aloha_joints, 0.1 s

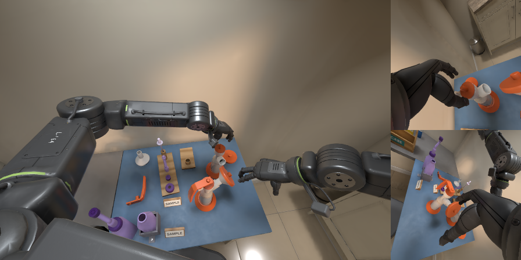R joints 107 63 -125 138 86 -34 -7, 341 -118 278, -1 1 -100, 21 98 1, 81, tips 12 -11 103, 20 89 104, 6 89 105, -8 33 55, -18 33 50. L joints 75 34 -91 106 56 -51 34, 503 6 238, -1 -2 -100, -69 73 -1, 59, tips 13 -4 104, 20 -75 105, 6 -75 105, -8 -34 55, -18 -32 50. Torso joints 920. Base. Camera 130 18 727, 63 16 -76, 24 -97 0
[1.315, 0.592, -1.595, 1.849, 0.986, -0.886, 0.601, 0.73, 0.013, -0.004, 0.104, 0.020, -0.075, 0.105, 0.006, -0.075, 0.105, -0.008, -0.034, 0.055, -0.018, -0.032, 0.050, 1.870, 1.104, -2.175, 2.408, 1.495, -0.593, -0.124, 1.00, 0.012, -0.011, 0.103, 0.020, 0.089, 0.104, 0.006, 0.089, 0.105, -0.008, 0.033, 0.055, -0.018, 0.033, 0.050, 0.920, 0.000, 0.000, 0.000]

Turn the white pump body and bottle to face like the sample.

[1.327, 0.582, -1.627, 1.797, 1.112, -0.812, 0.352, 0.74, 0.013, -0.003, 0.104, 0.020, -0.075, 0.105, 0.005, -0.075, 0.105, -0.008, -0.034, 0.055, -0.018, -0.032, 0.050, 1.870, 1.105, -2.175, 2.408, 1.494, -0.593, -0.124, 1.00, 0.012, -0.011, 0.103, 0.020, 0.090, 0.105, 0.006, 0.089, 0.105, -0.008, 0.033, 0.055, -0.018, 0.033, 0.049, 0.920, 0.000, 0.000, 0.000]
